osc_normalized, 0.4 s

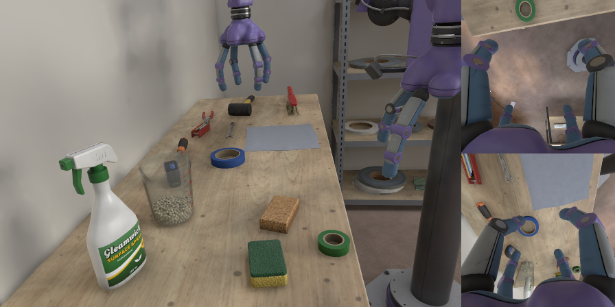R 487 -554 1148, 0 0 -100, 44 90 0, 103, tips 0 -51 187, 72 0 185, 0 72 185, -78 0 185. L 737 19 1101, 0 0 -100, -44 -90 0, 195, tips 0 110 179, 110 0 179, 0 -110 179, -110 0 179. Camera 1384 87 1363, -71 -58 -39, -60 80 -9

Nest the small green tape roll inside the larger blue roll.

[0.000, 0.000, 0.000, 0.000, 0.000, 0.000, 0.41, 0.000, 0.130, -0.045, -0.112, 0.000, -0.017, 0.000, -0.075, -0.001, 0.044, 0.000, -0.009, 0.000, 0.000, 0.000, 0.000, 0.000, 0.000, -1.00, 0.000, 0.000, 0.000, 0.000, 0.000, 0.000, 0.000, 0.000, 0.000, 0.000, 0.000, 0.000]
